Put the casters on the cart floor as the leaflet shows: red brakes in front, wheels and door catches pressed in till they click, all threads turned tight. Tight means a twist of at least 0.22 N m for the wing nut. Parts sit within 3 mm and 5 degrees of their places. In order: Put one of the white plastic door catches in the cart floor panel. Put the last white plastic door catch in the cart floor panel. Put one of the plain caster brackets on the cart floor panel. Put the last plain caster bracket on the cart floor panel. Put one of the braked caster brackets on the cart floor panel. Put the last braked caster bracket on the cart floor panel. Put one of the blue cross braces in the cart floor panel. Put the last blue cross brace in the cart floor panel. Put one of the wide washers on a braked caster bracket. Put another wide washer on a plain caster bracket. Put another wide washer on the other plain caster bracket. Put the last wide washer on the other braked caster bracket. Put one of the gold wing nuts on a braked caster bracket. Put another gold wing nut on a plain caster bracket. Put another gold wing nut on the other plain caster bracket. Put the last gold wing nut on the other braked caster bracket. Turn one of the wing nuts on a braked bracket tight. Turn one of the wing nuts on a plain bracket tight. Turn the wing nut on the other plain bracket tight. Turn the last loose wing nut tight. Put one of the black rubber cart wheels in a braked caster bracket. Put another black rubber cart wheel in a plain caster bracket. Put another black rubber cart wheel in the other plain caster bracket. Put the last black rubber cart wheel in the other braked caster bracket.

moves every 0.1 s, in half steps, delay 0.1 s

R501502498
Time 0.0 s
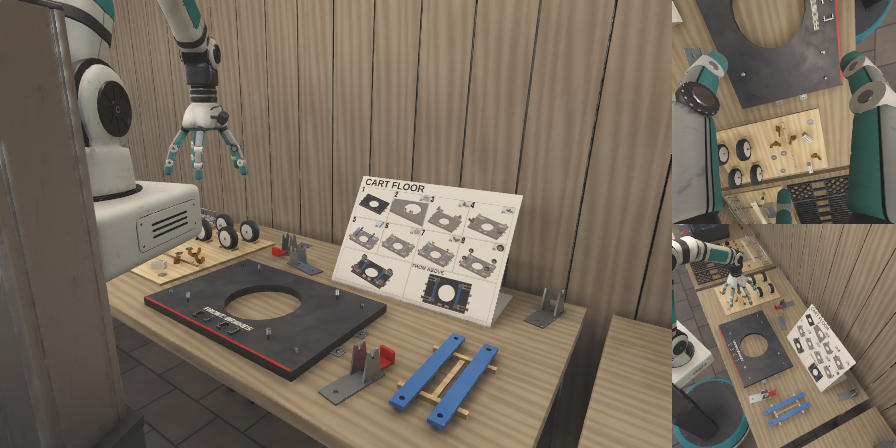C516 R425537500500600500404500527158t500410647i585472647m553573647r447573647l415472647e420419415

Ri502499499l498499499
Ri510497495l490497495
Ri519494489l481494489
Ri518494489l482494489
Ri516495489l484495489
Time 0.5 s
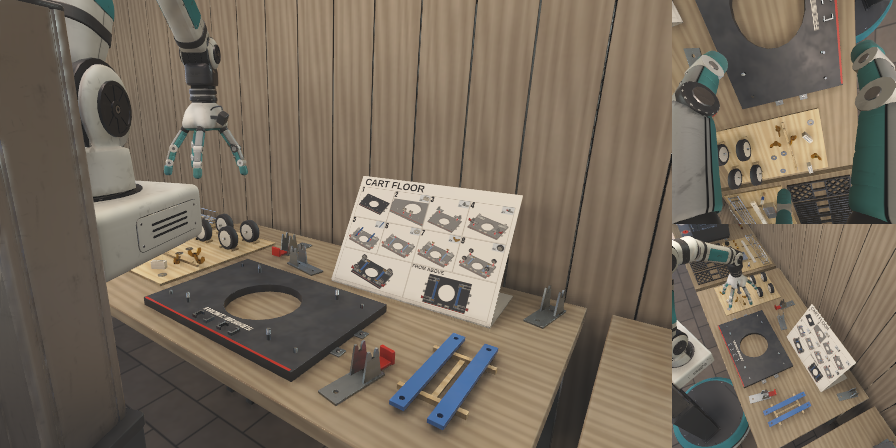C516 R425537500500600500404500527158t500410647i598468640m553573647r447573647l402468640e420419415

Ri512496491l488496491
Ri507498494l493498494
Ri504499496l496499496
hold
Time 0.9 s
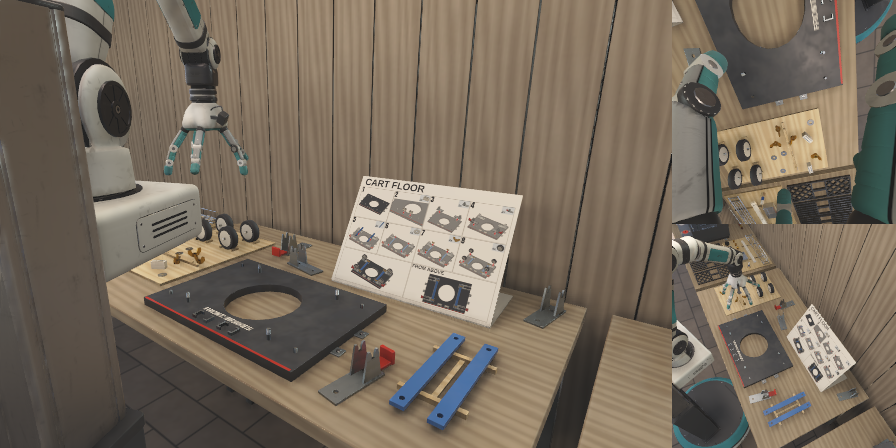C516 R425537500500600500404500527158t500410647i611464630m553573647r447573647l389464630e420419415

R501506498
R501518498e500516500
R501534498e500534500
R501546498e500544500
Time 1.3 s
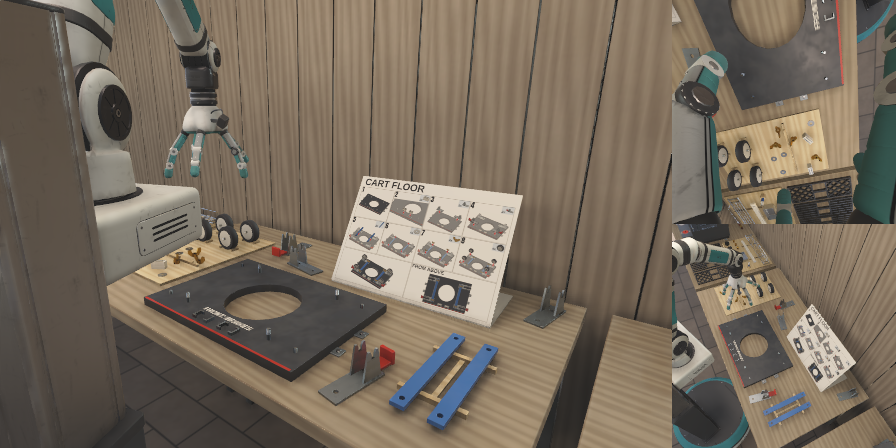C516 R425540499500600500404500527158t500410647i613464629m553573647r447573647l387464629e420420415

R500554500e500546504
R501552498e500544504
R501542498e500540500
R503538499e501538498
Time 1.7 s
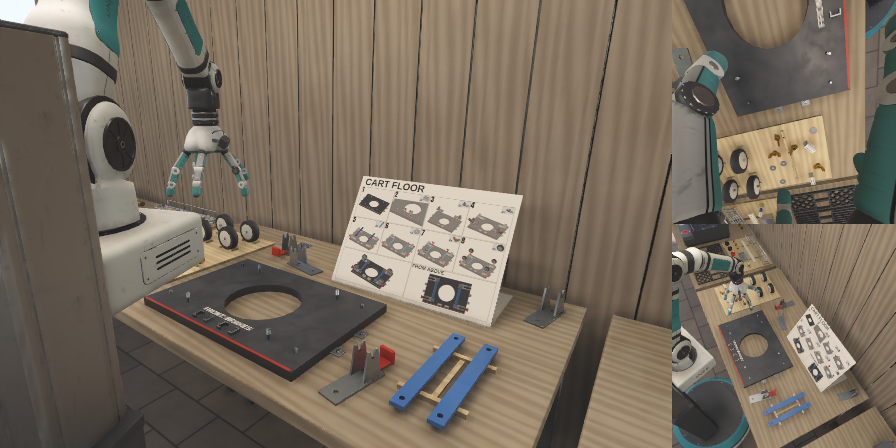C516 R425551500500600500404500527158t500410647i613464629m553573647r447573647l387464629e420430416

R501538498e501540498
R501540498e501540498
R501532498e500538496
R501518498e500526494
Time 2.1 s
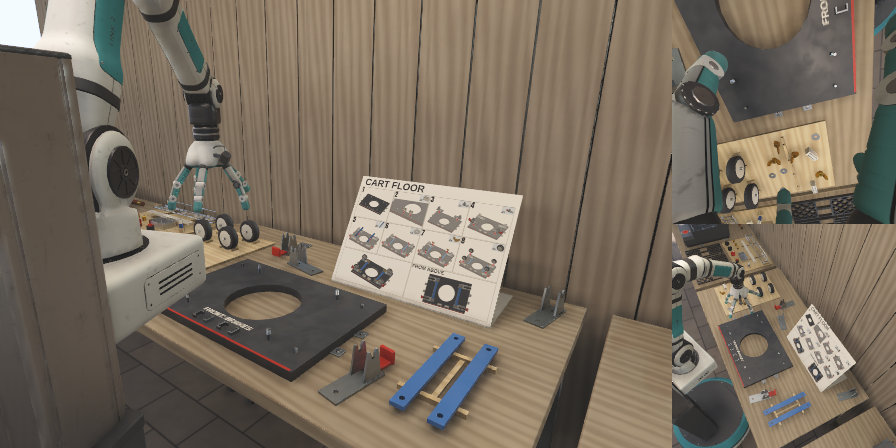C516 R425559499500600500404500527158t500410647i613464629m553573647r447573647l387464629e420438416

hold
hold
hold
hold
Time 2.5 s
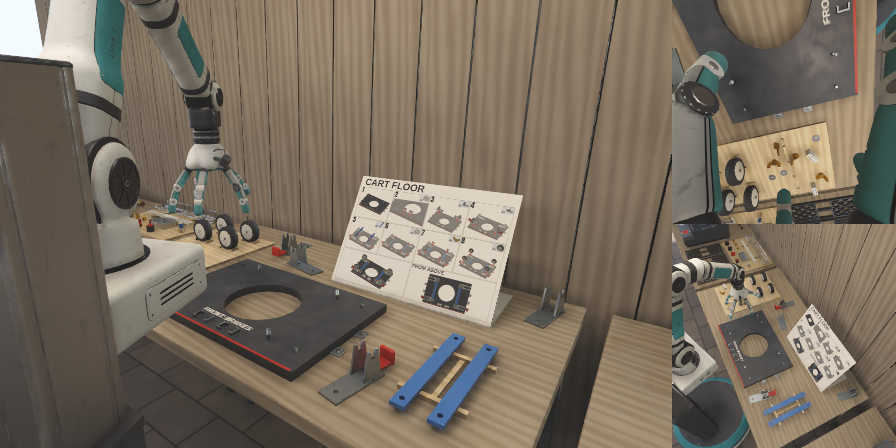C516 R425560499500600500404500527158t500410647i613464629m553573647r447573647l387464629e420442415

R494496504500504500500t500501500
R485492511500508500500t500504500m498497500r502497500
R469500522500516500500t500508500m496494500r504494500
R452510532500526500500t500510500m494492500r506492500
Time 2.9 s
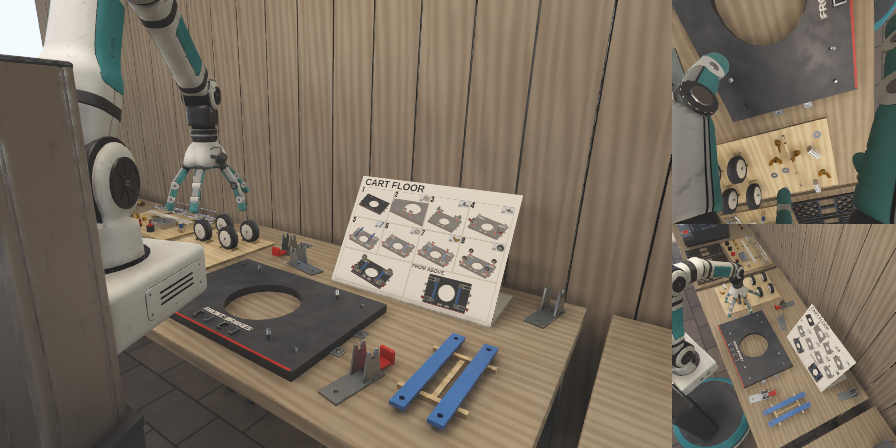C516 R423559501500600500405500531158t500413647i613464629m552571647r448571647l387464629e420442415

R437520543500536500500t500510500m494491500r506491500
R429528551502546501500t500508500m494491500r506491500
R427534552502552501500t500506500m494491500r506491500
R427536552502556501500t500505500m493491500r507491500
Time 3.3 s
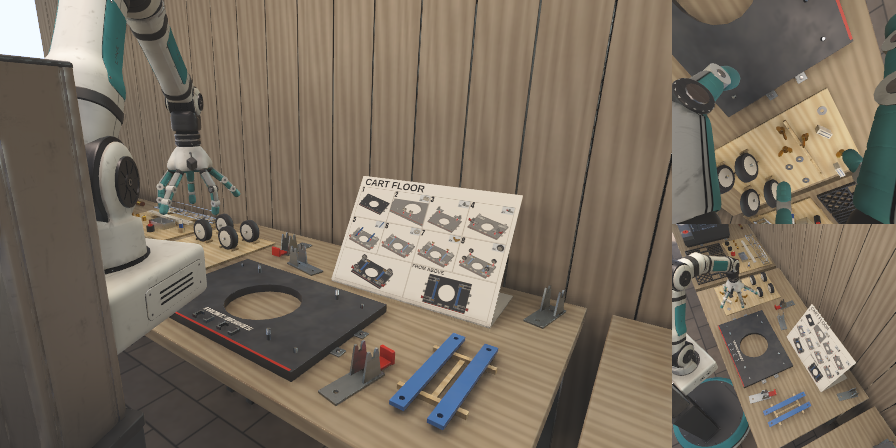C516 R409564512500600500419500558133t500425647i613464629m544560647r456560647l387464629e416446424

R427538552502558501500t500505500m493491500r507491500
R427538552501560503500t500507500m493491500r507491500
R426538550501562503500t500507500m494491500r507491500
R428538550502562501500t500508500m493491500r507491500
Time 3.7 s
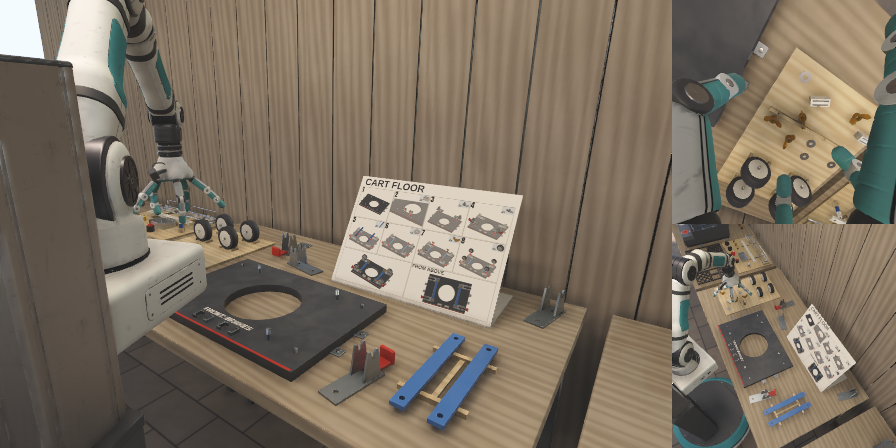C516 R392572523500600500452500588111t500432647i613464629m536549647r464549647l387464629e409454437

R427538552502562501500t500508500m493491500r507491500
R427538552502562501500t500509500m493491500r507491500
R428538550502562501500t500509500m493490500r507490500
R428536550502560501500t500509500m493490500r507490500
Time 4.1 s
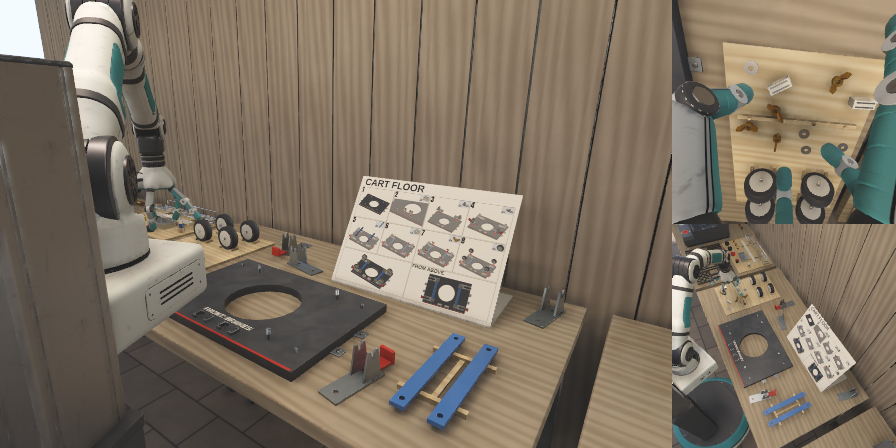C516 R376580535501600500497500600087t500442647i613464629m528539647r472539647l387464629e401466448

R428538550502556501500t500509500m493490500r507490500
R428538550501552503500t500510500m493490500r507490500
R429540551501548503500t500511500m493490500r507490500
R435542547502544501500t500511499m496495499r504495499
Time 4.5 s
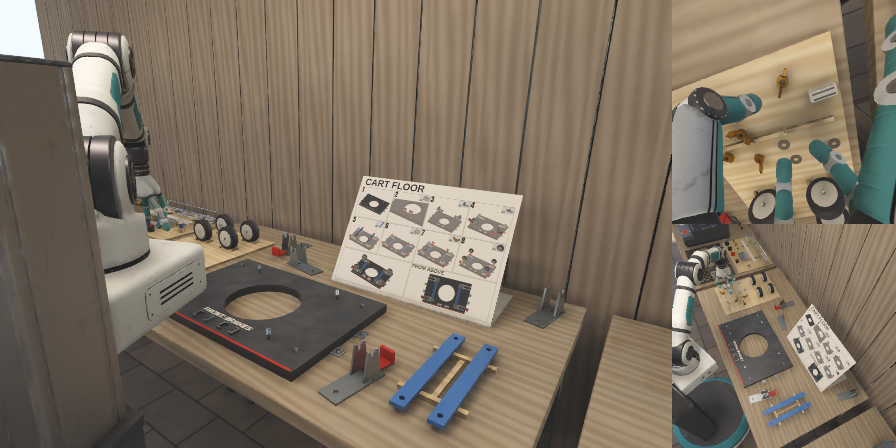C516 R360588546500600499538501592060t500454647i613464629m520528647r480528647l387464629e393482458

R450544533502532501500t500511499m497496499r503496499
R469540522502518501500t500511500
R487532512502508501500t500506500m500499500r500499500
R497522503t500507497i499500501m494492497r505492497l501500501
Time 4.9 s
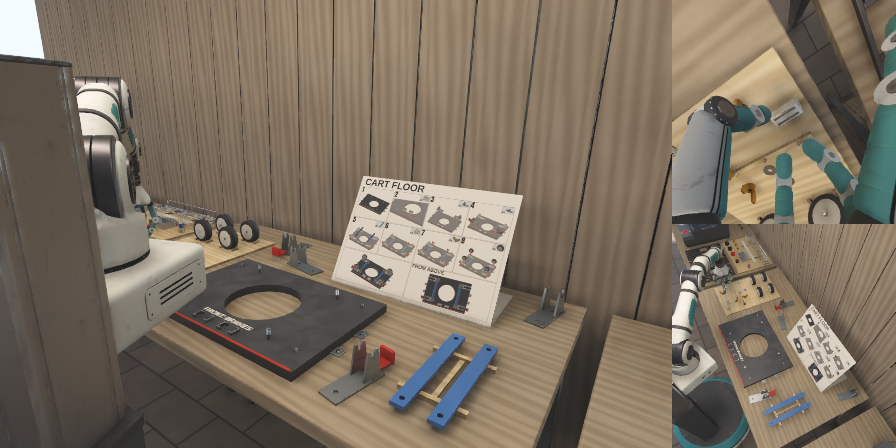C516 R350597554501600499557500583043t500468647i613464629m516523646r484523646l387464629e387501464

R501510498t500501500i500500501m499499500r500499500l500500501
Rt500503501
Rt500507498i498501502m497496498r503496498l502501502
Rt500499501i499500500m501502501r499502501l501500500
